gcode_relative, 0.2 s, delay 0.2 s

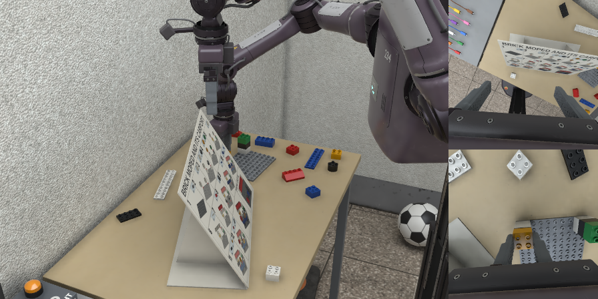R 468 -450 69, 0 0 -100, -51 -86 0, 31. L 483 -11 446, 0 0 -100, 0 -100 0, 110. Base. Camera 442 1041 902, 2 -87 -48, -100 -1 -1

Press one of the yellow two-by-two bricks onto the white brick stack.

T1 G91 G1 X0.0 Y0.1 Z-3.6 A0.0 B0.0 C0.0 S0.2
